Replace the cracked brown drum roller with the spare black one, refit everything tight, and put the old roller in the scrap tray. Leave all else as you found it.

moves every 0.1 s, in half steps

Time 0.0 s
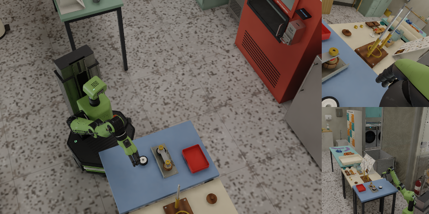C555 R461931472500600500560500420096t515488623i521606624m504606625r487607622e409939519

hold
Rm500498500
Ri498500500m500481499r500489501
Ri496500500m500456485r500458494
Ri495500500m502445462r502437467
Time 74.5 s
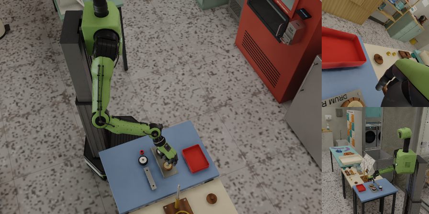C555 R510946470489598482586500449047t515504625i515589625m507544574r490540566e425871493

hold
R500500500
hold
Ri500501500m499500501
Rt500496500i502505501m499500512
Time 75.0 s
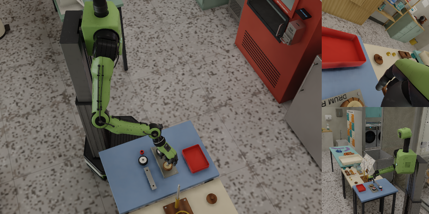C555 R510946470490598482586500449048t515504625i515590625m506544574r490540566e425871493

Rt500490500i505511500m498511533
Rt500486499i506511500m499541547
Rt500488498i507511498m500555537
Rm502549517
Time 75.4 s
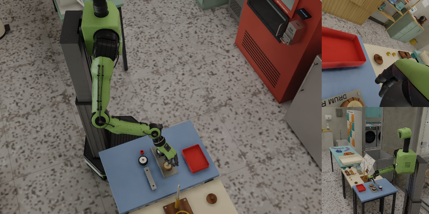C555 R510946470490598482586500449092t515489623i523604625m505589625r490540566e425871493

Rm502527502
Rm501511499
Ri500503499
Rt500504501i500499500m500498500
R500510500500498500500t500516502i500491500m500489500
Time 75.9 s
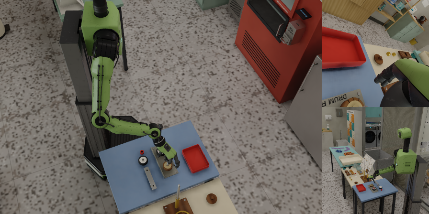C555 R510946470490598482586500449096t515488623i524603625m506606625r490540566e425871493

R500524500500494500500t500517501i500490500m500488500
R500534500500492500500i500492499m500488500
R500536500500490500500t500504500i500498499m500495500
R500538502500490500500i500496500m500495500
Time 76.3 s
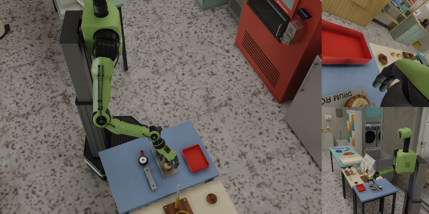C555 R510952470490598482589500454071t515505624i524591625m506591625r490540566e426873496

R500538500500490500500t500504500i500498500m500498500
R500536500500492500500t500504500i500495500m500495500
R500532500500492500500t500501500i500499500m500499500
R500522500t500505500i500496500m500496500r500500499
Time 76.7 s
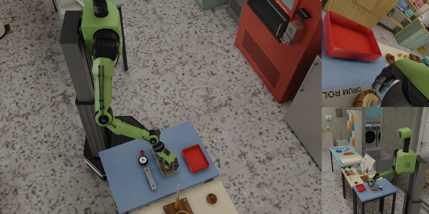C555 R510959470491598481591500459065t515508624i523588625m506588625r490540566e428876499

Rt501500500i500499500m500499500r500500501
Rt500507500i500496500m500496500r500500499
Rt500501500i500498500m500498500r500500501
Rt500504500i500495500m500495500
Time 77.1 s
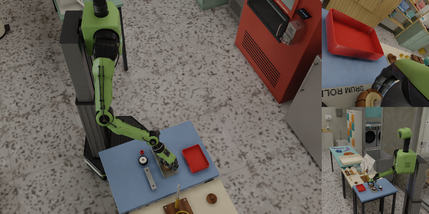C555 R510961470492598481592500460057t515512624i523584625m506584625r490540566e429876500

Rt500504500i500495500m500495500
Ri500495500m500495500
Rt500499500i500495500m500495500
Rt500501500i500499500m500499500
Rt500509499i500497500m500497499r500500498
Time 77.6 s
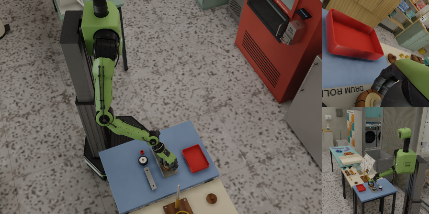C555 R510961470492598481592500460052t515512625i524579626m506579625r490540566e429876500

Rt501517498i500495500m500495499r500500497
Rt501519497i499493499m500493498r500500497
Rt501519497i499490499m500491498r500500497
Rm500490498r500500497
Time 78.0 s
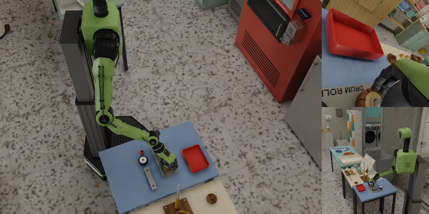C555 R510961470492598481592500460049t515515624i524580626m506579625r490540562e429876500

Rr500500497
Rm500491498r500500497
hold
R500486500500502500500r500501497
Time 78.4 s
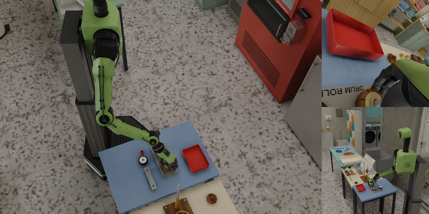C555 R510961470491598481592500460049t515515624i524579626m506579625r490540559e429876500

R500468500500506500500
R500452500500510500500
R500444500500514500500r500501499
R500442502500516500500
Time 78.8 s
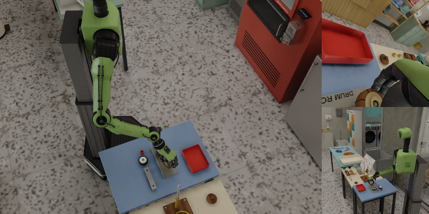C555 R510950470490598482588500453049t515515624i524579626m506579625r490542557e426873496

R500442502500516500500
R507450504495502503500r500502499
R517458506489482506500
R543482510489476504500
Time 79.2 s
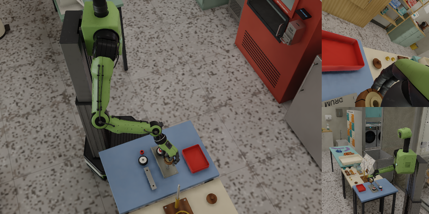C555 R512941470489597478588499453049t515515624i524579626m506579625r490543556e425871492

R575506515496482499500
R598524518501490496500
R609530518502492498500
R609530516504492499500
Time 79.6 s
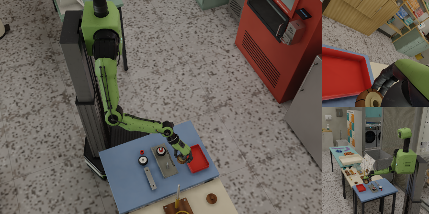C555 R530945473492597476593498462049t515515624i524579626m506579625r490544556e440877501

R607528518504492501500
R587524513502492500500
R565516510502494500500
R536510506
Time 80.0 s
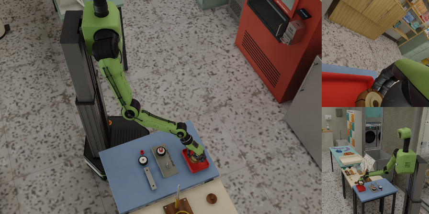C555 R550950476492597478594500467049t515515624i524579626m506579625r490544556e462877509

R514502503
hold
hold
hold
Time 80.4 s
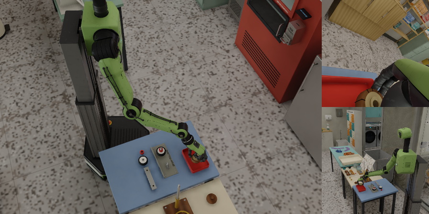C555 R550951477492597478595500467049t515515624i524579626m506579625r490544556e464876510

hold
R503518497500500498500
R503538495500498498500
R501548496
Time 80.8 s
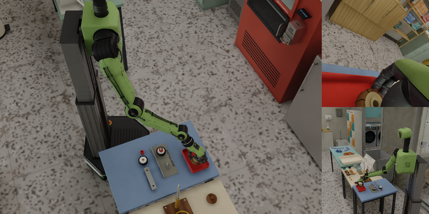C555 R551956476493597479595499468049t515515624i524579626m506579625r490544556e467875511

R500546498500496500500
R500536500500496500500
R500524500
R498510500
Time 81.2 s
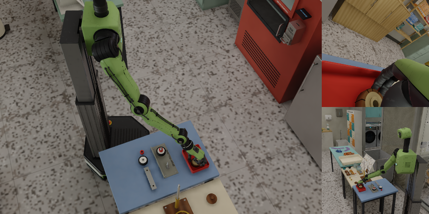C555 R551963476494598479595500470049t515515624i524579626m506579625r490544556e474873513

hold
hold
R500500500t502518497
hold
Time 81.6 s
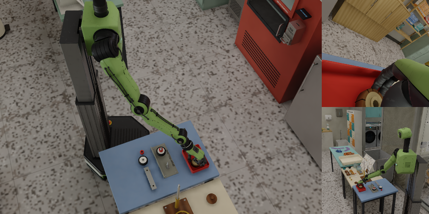C555 R551963476494598479595499470049t515515624i524579626m506579625r490544556e474873513

hold
Rt501514498i499493499m500493499
Rt500505500i500497500m500498500
Rt500499500i500501500m500501500
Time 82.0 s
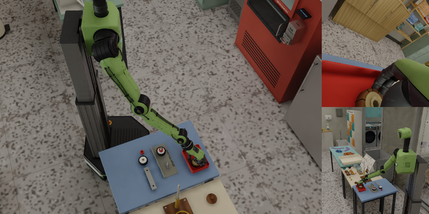C555 R551963476494598479595500470050t516514624i524580626m506579625r490544556e475872513

Rt500498500i500502500m500502500
Rt500497500i500503500m500503500
Rt500496500i500504500m500504500
Rt500495500i500505500m500505500r500498504
Rr500497506
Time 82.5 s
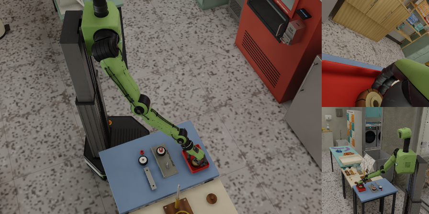C555 R551963476494598479595500470060t515509624i524585626m506584625r490543556e475872513

Rr500498507
R500500500r500499506
R500498500
R500482500r500499503
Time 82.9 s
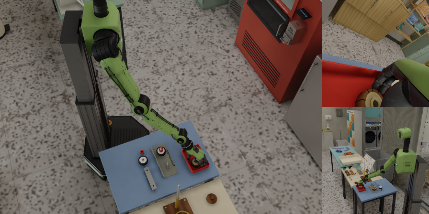C555 R551963476494598479595500470064t515507624i524586626m506586625r490541564e474873513

R498462500498502500500t500496500i500504500m500505500
R494448501494496501500t500495500i500505500r500500501
R483448504490488500500
R456464506486480497500
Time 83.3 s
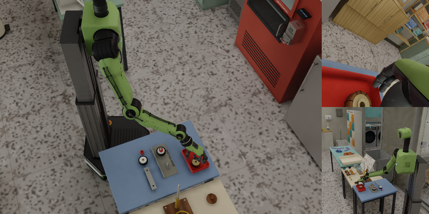C555 R549953476495597474596498473073t515503624i524591626m506591625r490540566e463876510

R430482509485474495500m500501500
R410496509483470492500
R404498507486468489500
R398502508488466489500
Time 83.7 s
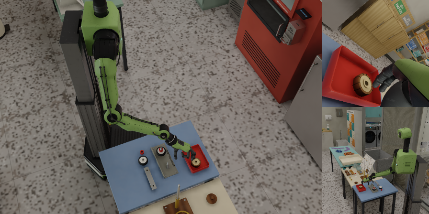C555 R530950477508593463599490497074t515502624i524591626m506591625r490540566e439879504

R397502510487464493500
R393502509489464495500
R391500511490466498500
R387500510491466502500
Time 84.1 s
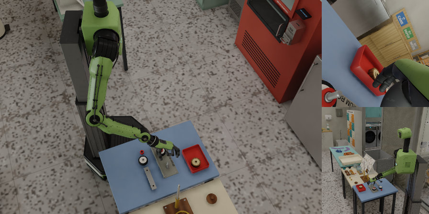C555 R509950479521589460597488523074t515502624i524591626m506591625r490540566e417872496

R388498508493466505500
R388498506494468507500
R390500506496470509500
R394502507496472509500
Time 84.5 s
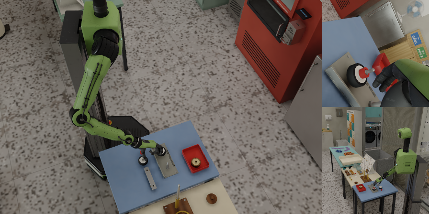C555 R486950480525589461589494545074t515502624i524591626m506591625r490540566e402860489

R402506507496474509500
R431518505493482505500
R465530502489488502500
R487522503492494498500
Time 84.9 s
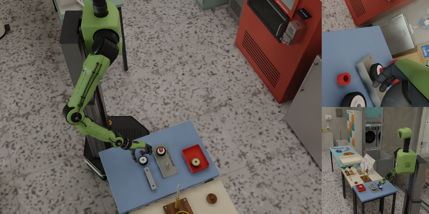C555 R474955481528587459583499556074t515502624i524591626m506591625r490540566e396855489

R498508502496498499500
hold
hold
R500512498500506500500
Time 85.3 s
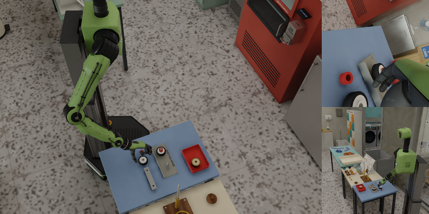C555 R474955481528587459583500556074t515502624i524591626m506591625r490540566e395856490

R502522498500508500500
R502530500500510500500
R502530500500510500500t500504500i500497500m500496500
R502528500500508500500t500505500i500496500m500495500
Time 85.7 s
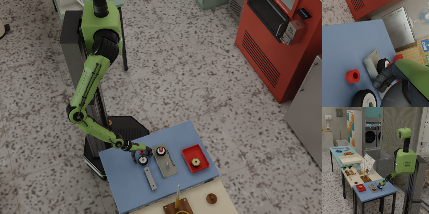C555 R475961480525587457587500550070t515504624i524590626m506589625r490540566e397861495

R502524500500506500500t500505500m500495500
Rt500504500i500496500m500497500
Rt500504500i500499500
R500500502t500501500i500498500m500499500
Rt500504500i500496500m500495500
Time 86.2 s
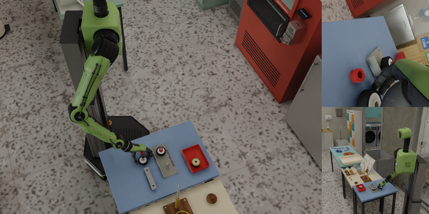C555 R475964481524587456588500548061t516509624i524586626m506585625r490540566e398864497

Rt499504500
R500500500t499504500i500496500m500495500
Rt500504500i500495500m500495500
Rt500504500m500495500
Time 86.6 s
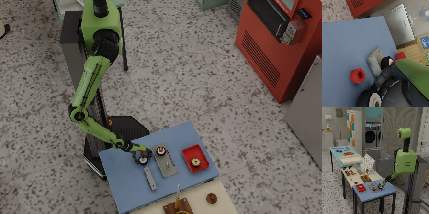C555 R475964481524587456588500548053t515513624i524581626m506580626r490540566e398864497

Rt500499500i500495500m500500499
Rt500504499i500498499m500498499
Rt501512499i499496499m500495499r500500497
Rt501519498i499494499m500492499
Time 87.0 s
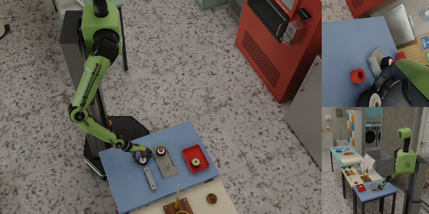C555 R475964481524587456588500548051t515513624i524579625m506579625r490540565e398864497

Ri499492499m500491498r500500497
Rt501518497i499491499m500490498r500500497
Ri499490499r500500497
Rr500500497
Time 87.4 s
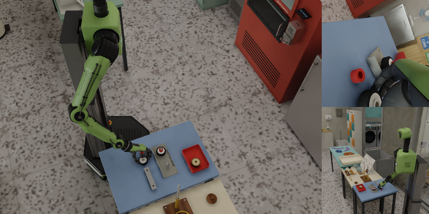C555 R474964481524587456588500548049t515514624i524579625m506579625r490540562e398864497

Rr500500497
hold
R500490500i499491499r500501497
R502470498502498502500
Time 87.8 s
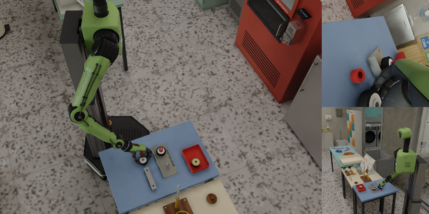C555 R474964481524587456588500548049t515514624i524578625m506578625r490540558e398864497

R515452495503500503500
R539442488503504505500r500501499
R565444484499510504500
R582450479496514501500
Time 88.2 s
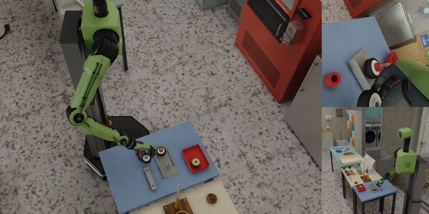C555 R480954479521588458588501547049t515514624i524578625m506578625r490542556e399858488

R589454477494516499500
R591456477492520498500
R589460477495524497500
R587464478497526495500
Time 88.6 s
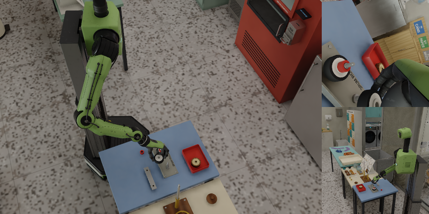C555 R499943473515586451595502532049t515514624i524578625m506578625r490542556e409861486

R572482481499524496500
R545510490500516498500
R519522496500508500500
R506514499
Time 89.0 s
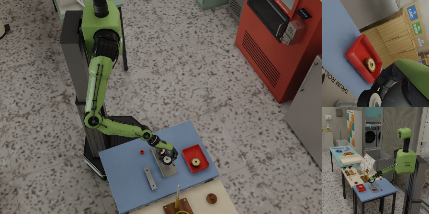C555 R509944471510586449598501520049t515514624i524578625m506578625r490542556e416867490

R502502498
hold
hold
R500506500502504498500
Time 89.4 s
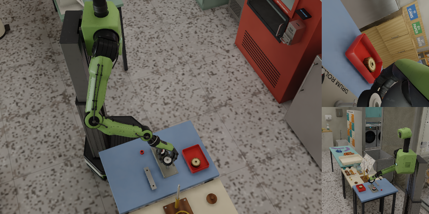C555 R510944471510586449598501520049t515514624i524578625m506578625r490542556e417868491

R502512500
R502516500502504500500
R500518500
R500522500500500500500
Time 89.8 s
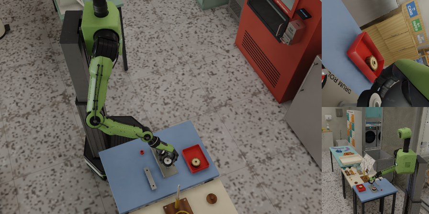C555 R510947471509586450598500518049t515514624i524578625m506578625r490542556e418869493

R500528500t500518497i500491499r500501500
R500532500500498498500
R500532500
R500532502500498500500
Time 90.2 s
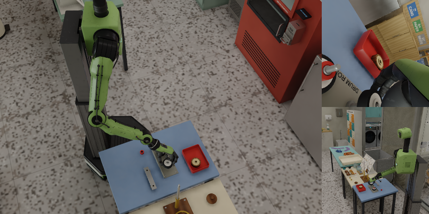C555 R510954471510587451598500519049t515514624i524578625m507579625r490543556e420873496

R500530500
R500530500
R500526500
R500516500
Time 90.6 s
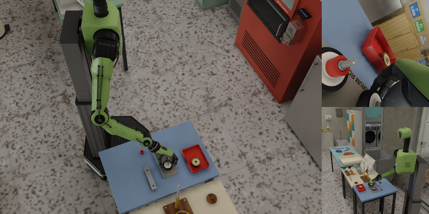C555 R510960470510586451598500519049t515514624i525578625m507579625r490543556e423875500

hold
hold
hold
Rt500509499i499496500m500495499
Rt500499500i500499500m500499500
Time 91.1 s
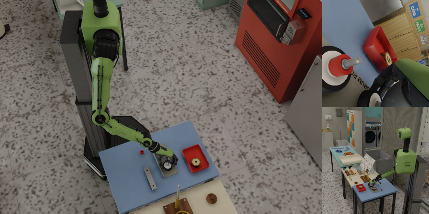C555 R510961471510586451598500519050t515514624i524578625m507579625r490543556e424876500

Rt500499500i500501500m500501500
Rt500498500i500503500m500503500
Rt500497500i500504500m500504500
Rt500494500i500506500m500506500r500499502
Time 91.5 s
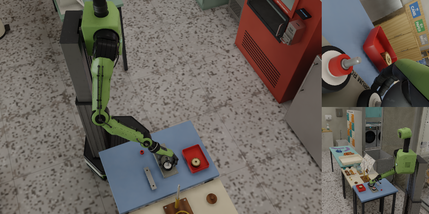C555 R510961470510586451598500519056t515511624i525582626m507583625r490543556e424876500

Rt500495500r500498506
Rt500495500i499503500r500497507
Rt500495500r500498506
Rt500495500r500500504
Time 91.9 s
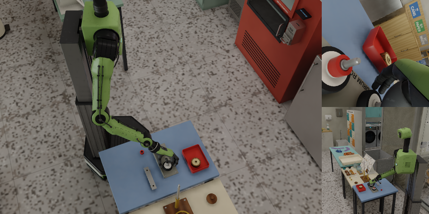C555 R510961471510586451598500519061t515510624i524586626m507586625r490540563e424876500

R498492500t500487500i500507500m500507500r500500503
R498476502t500484499i500508500m500508500
R498458500
R500444500t500498500
